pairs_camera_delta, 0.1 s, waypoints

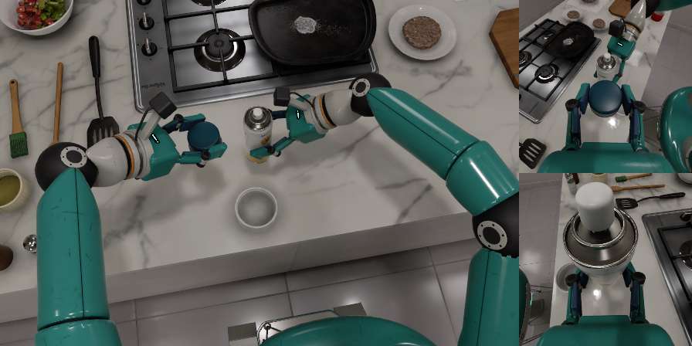R -3 -67 873, -79 27 55, -7 -93 36, 51. L -86 -59 732, 67 -24 70, 58 76 -29, 51. Camera 954, 0 -35 -94

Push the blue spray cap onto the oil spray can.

R: position x=+0 y=+0 z=+0 rotation rx=-0.1 ry=+0.0 rz=+0.2 grip=-10 | L: position x=+10 y=-8 z=-4 rotation rx=+0.2 ry=+0.6 rz=+0.3 grip=-9
